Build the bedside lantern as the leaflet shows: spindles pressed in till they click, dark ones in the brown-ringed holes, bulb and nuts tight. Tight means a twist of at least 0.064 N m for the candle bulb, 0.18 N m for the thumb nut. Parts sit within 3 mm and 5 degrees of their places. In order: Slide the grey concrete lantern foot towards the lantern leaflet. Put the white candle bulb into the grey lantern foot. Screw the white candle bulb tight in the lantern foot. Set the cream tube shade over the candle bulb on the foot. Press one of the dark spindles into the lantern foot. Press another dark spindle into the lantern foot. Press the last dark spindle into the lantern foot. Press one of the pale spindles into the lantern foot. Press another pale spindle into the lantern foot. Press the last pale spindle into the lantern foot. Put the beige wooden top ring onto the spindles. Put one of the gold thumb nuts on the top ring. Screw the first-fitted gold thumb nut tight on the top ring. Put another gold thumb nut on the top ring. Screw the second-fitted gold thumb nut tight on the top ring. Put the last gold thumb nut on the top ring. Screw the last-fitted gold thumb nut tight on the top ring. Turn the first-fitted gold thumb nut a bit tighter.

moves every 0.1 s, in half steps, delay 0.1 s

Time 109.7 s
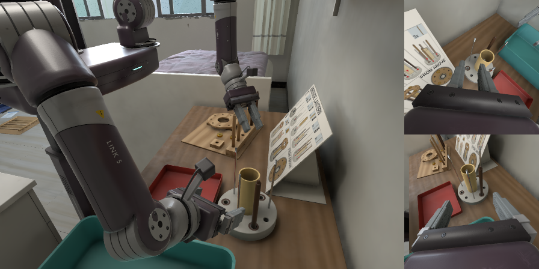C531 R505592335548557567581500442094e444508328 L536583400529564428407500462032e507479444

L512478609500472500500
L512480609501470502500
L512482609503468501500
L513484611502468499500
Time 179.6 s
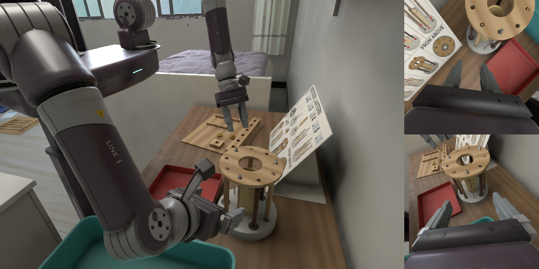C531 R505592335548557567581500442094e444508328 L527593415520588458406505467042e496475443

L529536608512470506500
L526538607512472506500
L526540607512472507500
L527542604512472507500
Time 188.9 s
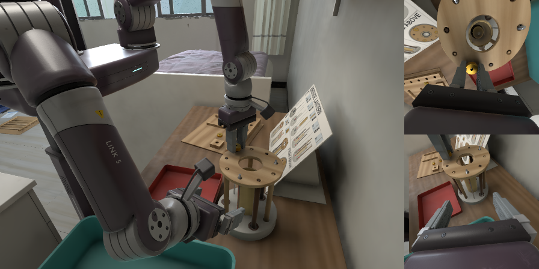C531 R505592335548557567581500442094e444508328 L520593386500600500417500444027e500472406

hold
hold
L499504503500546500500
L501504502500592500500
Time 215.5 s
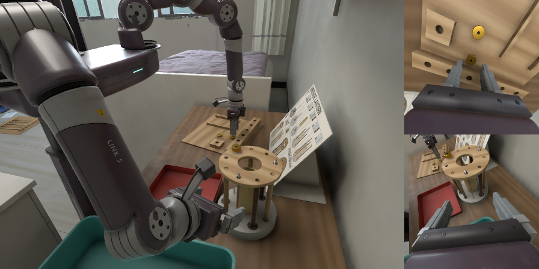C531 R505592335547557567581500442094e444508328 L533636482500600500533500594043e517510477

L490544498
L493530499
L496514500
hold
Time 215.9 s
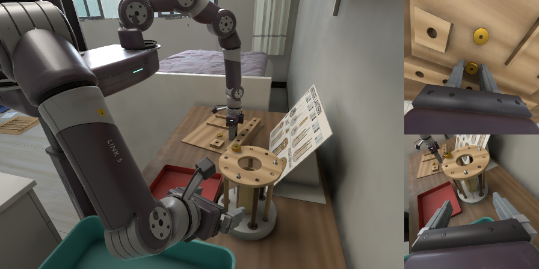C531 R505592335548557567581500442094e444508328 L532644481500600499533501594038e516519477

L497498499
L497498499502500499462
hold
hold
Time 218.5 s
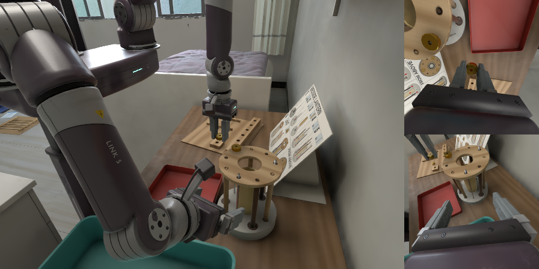C531 R505592335547557567581500442094e444508328 L510595403501600499412501547027e502468410

L517458397507442506500e459496469
L534456389512430501500e466504461
L536466385508428498500e473520462
L528478396499438498500e485528467
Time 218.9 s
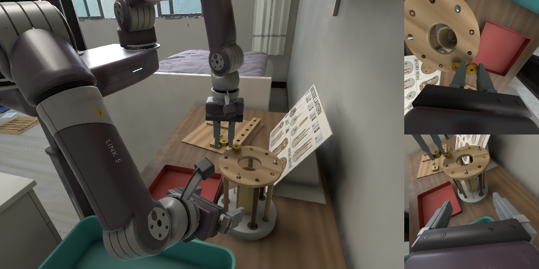C531 R505592335548557567581500442094e444508328 L513586381499600499400499508027e494466403

L522492410497446499500e491536471
L517502428497454499500e498544472
L511510448497464499500e501542479
L505508473497478499500e500526487
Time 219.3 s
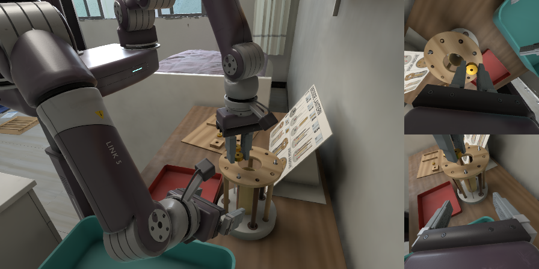C531 R505592335548557567581500442094e444508328 L518584361500600500405500468027e491473397

Le503510496
L499500503
hold
hold
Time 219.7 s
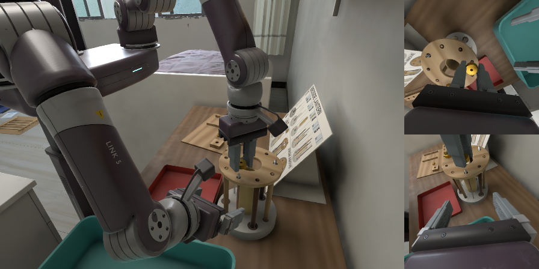C531 R505592335548557567581500442094e444508328 L519585357500600499409500459027e491476395

hold
L500498504
hold
L500498504
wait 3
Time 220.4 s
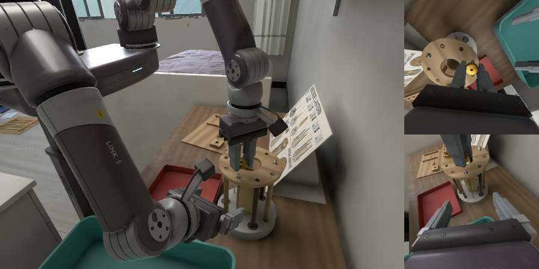C531 R505592335548557567581500442094e444508328 L519586357500600499409500459027e491476395

L495514503501500502500
L493526503
L493526503
L497518504
L499514503
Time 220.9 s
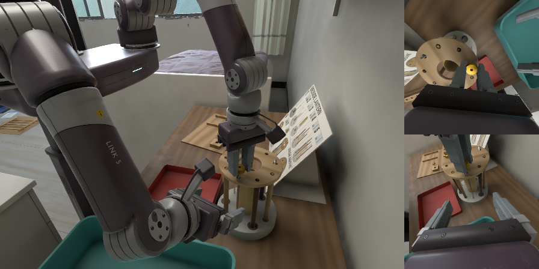C531 R505592335548557567581500442094e444508328 L518590358499600500409499459027e492480394

L499510503
L499508503
L499506503
L499504503
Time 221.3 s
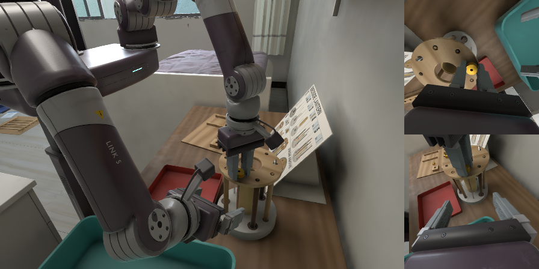C531 R505592335548557567581500442094e444508328 L518593358499600500409499459027e492482394

hold
hold
L499504503500546500500
L499504503500592500500
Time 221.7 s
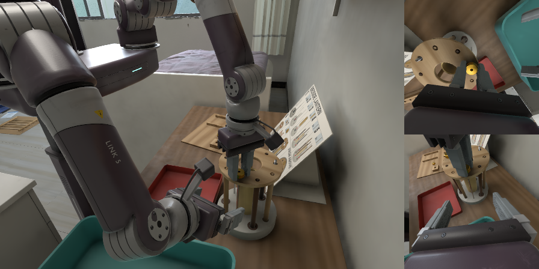C531 R505592335548557567581500442094e444508328 L518593358499600500409499459027e492482394

L499504503500610500500
L499504503498612501500
L499504503498612501500
L499504503500614500500
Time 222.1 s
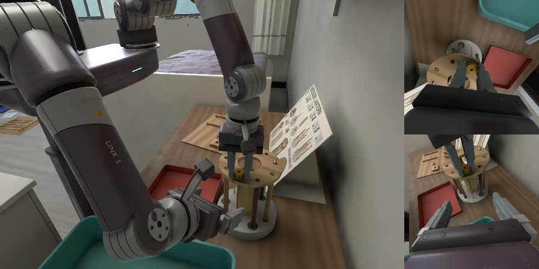C531 R505592335548557567581500442094e444508328 L518593358499600500405499530027e492482394

L499504503500614500500
L499504503498612501500
L499504503498612501500
L499504503498612501500
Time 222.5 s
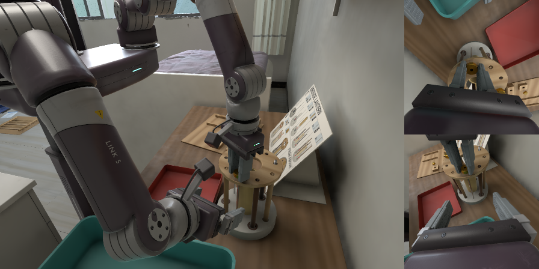C531 R505592335548557567581500442094e444508328 L518593358499600500458499591027e493482393

L499504503498612501500
L499504503498614501500
L499504503498614501500
L499504503498612501500
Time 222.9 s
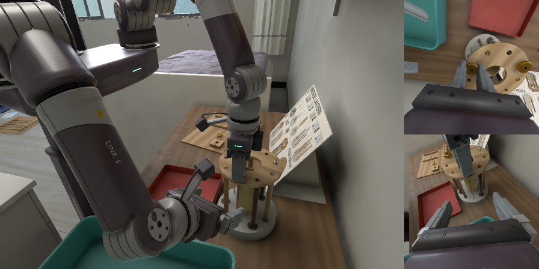C531 R505592335548557567581500442094e444508328 L518593358499600501538500592027e493482393

L499504503498612501500
L499504503498614501500
L499504503497614499500
L499504503498612501500
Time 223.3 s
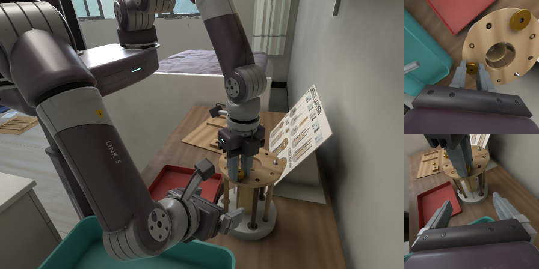C531 R505592335548557567581500442094e444508328 L518593358499600501594501534027e493483393

L499502503500612500500
L499502503500612500500
L499502503498612501500
L499502503498614501500
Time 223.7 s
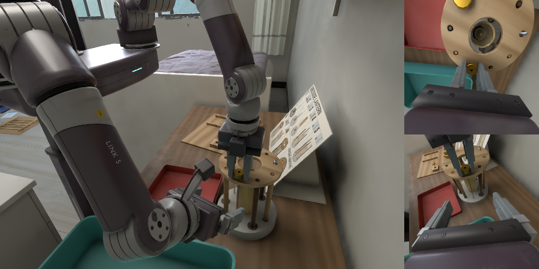C531 R505592335548557567581500442094e444508328 L518593358499600501589501454027e492482393

L499502503498614501500
L499502503497612499500
L499502503497612499500
L499502503498612501500
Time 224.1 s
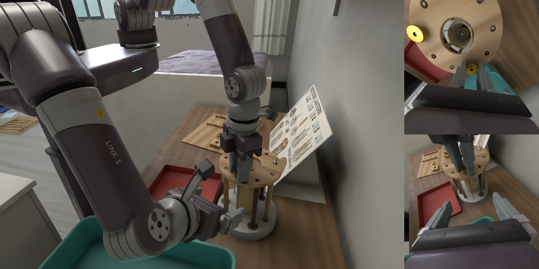C531 R505592335548557567581500442094e444508328 L518593358499600500526501404027e492482393

L499502503498612501500
L499502503497606499500
L499502503497572499500
L499502503500526500511
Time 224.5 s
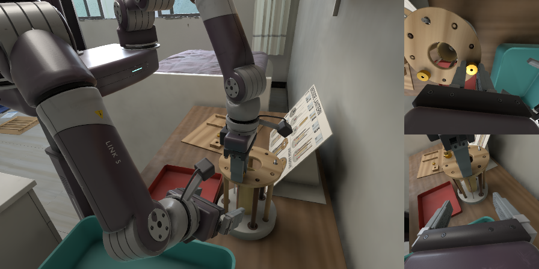C531 R505592335548557567581500442094e444508328 L518593358499600500449500414027e492482393

L499502503500466500500
L499502503500416500500
L499498503500392500500
L499498503500388500500
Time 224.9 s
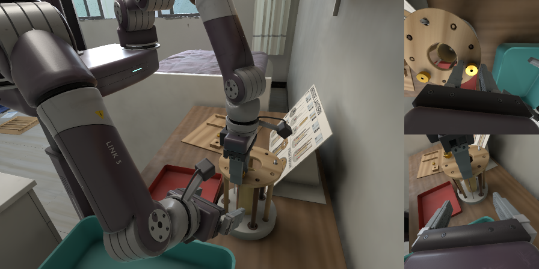C531 R505592335548557567581500442094e444508328 L518594358499600501464500407038e492483393

L499498503500388500500
L499498503500390500500
L499496503500390500500
L499498503502388499500
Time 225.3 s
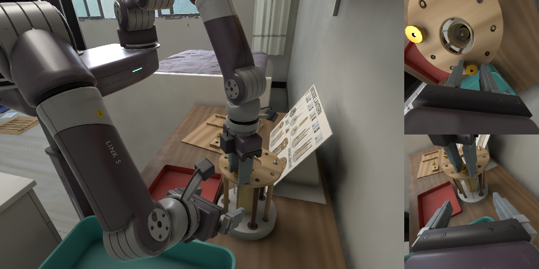C531 R505592335548557567581500442094e444508328 L518594358499600500545501410038e492483393

L499498503502388499500
L497498504500390500500
L499498503500390500500
L499498503500388500500
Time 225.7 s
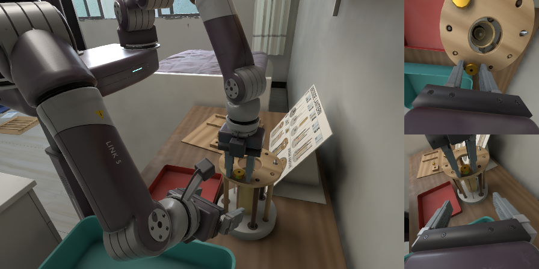C531 R505592335548557567581500442094e444508328 L518594358499600500596501472038e492483393

L499498503500388500500
L499498503500390500500
L499498503501390502500
L499498503501388502500
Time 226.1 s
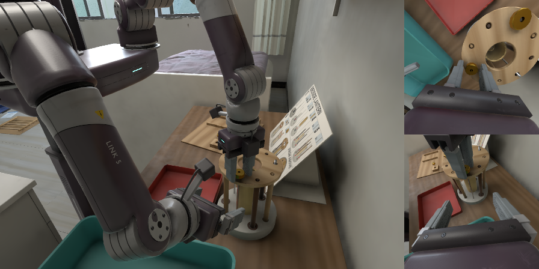C531 R505592335548557567581500442094e444508328 L518594358499600500586500552038e492483394

L499498503502388499500
L498498501502388499500
L498498501500390500500
L499498503500390500500
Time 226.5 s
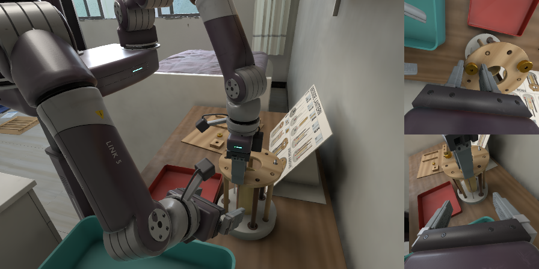C531 R505592335548557567581500442094e444508328 L518594358499600501519499598038e492483393

L500498504500388500500
L499498503500388500500
L499498503502390499500
L499498503502390499500
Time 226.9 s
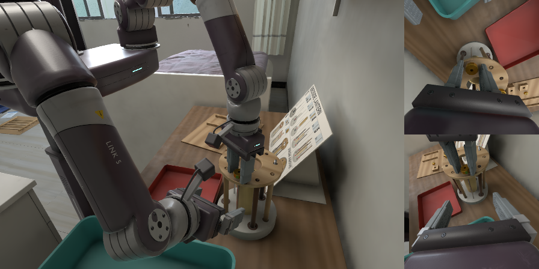C531 R505592335548557567581500442094e444508328 L518594358498600500441499581038e492483394

L499498503499388498500
L499498503499388498500
L499498503500390500500
L499498503500396500462
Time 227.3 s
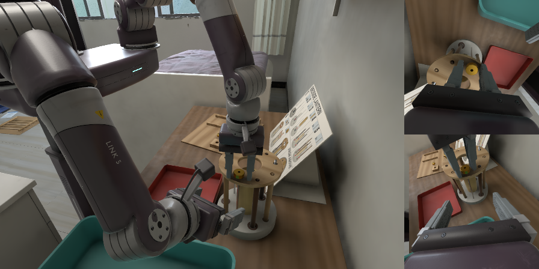C531 R505592335548557567581500442094e444508328 L518594358499600500401499511038e492483394

L499498503500430500500
L499498503500468500500
L499498503
hold
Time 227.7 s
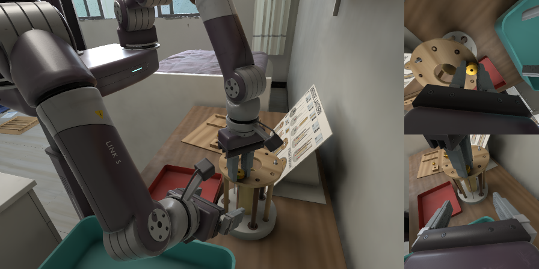C531 R505592335548557567581500442094e444508328 L518594358499600500409499459027e492483394

hold
hold
hold
L499498503500546500500
L499498503500592500500
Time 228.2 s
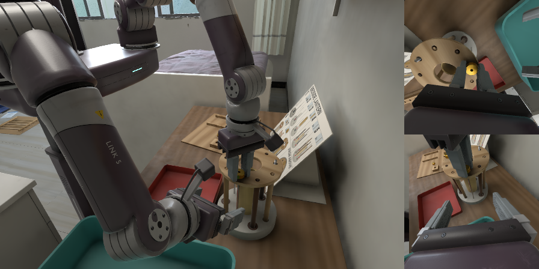C531 R505592335548557567581500442094e444508328 L518594358499600500407499462027e492483394

L499498503500610500500
L499498503500610500500
L499498503498612501500
L499498503498612501500
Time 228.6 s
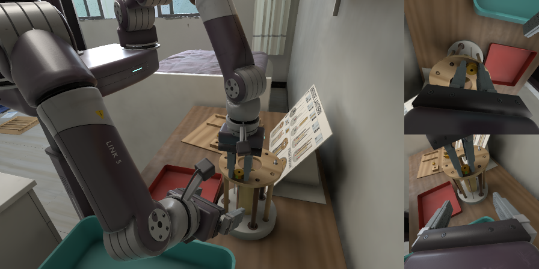C531 R505592335548557567581500442094e444508328 L518594358499600500409499541027e492483394

L499498503498610501500
L499498503498610501500
L499498503498612501500
L499498503500612500500
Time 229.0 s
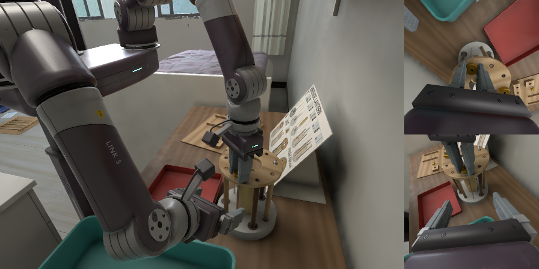C531 R505592335548557567581500442094e444508328 L518594358498600500468499595027e492483394

L499498503497612499500
L499498503498610501500
L499498503500610500500
L499498503498612501500
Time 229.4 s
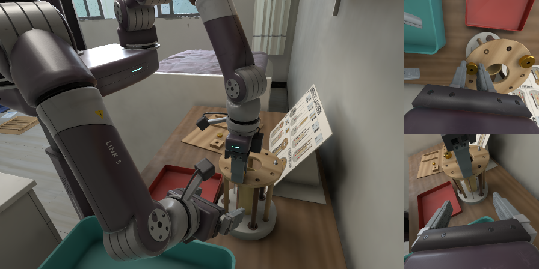C531 R505592335548557567581500442094e444508328 L518594358499600501548500588027e492483394

L499498503498612501500
L499498503498612501500
L499498503498610501500
L499498503498610501500
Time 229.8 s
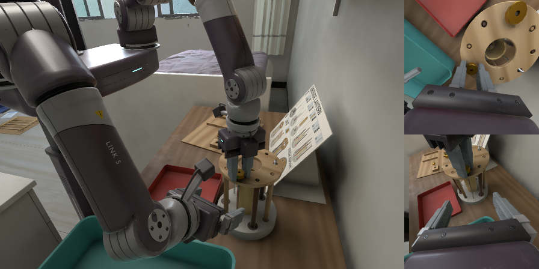C531 R505592335548557567581500442094e444508328 L518594358499600501597501524027e492483394

L499498503498612501500
L499498503498612501500
L499498503498612501500
L499498503498610501500
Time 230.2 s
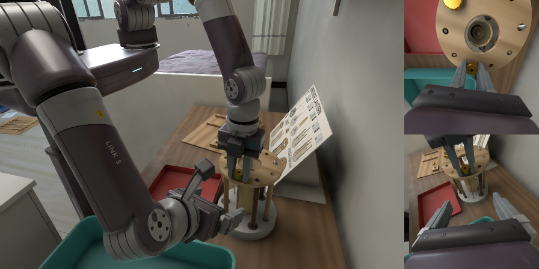C531 R505592335548557567581500442094e444508328 L518594358499600501583501444027e492483394

L499498503500610500500
L499498503500612500500
L499498503498612501500
L499498503498612501500
